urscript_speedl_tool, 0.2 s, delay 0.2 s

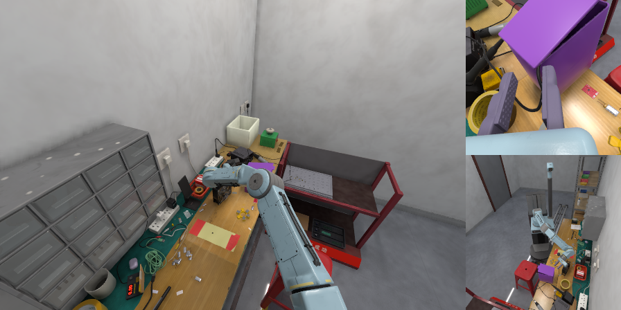R 54 636 731, 79 31 52, 55 -1 -84, 30. Base. Camera 1559, 0 58 82, 100 0 0

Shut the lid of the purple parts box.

speedl(in_tool([0.003, 0.004, -0.003, 0.00, 0.00, 0.00]), a=5)
rq_move(149)
set_base([0.000, 0.000, 0.00])
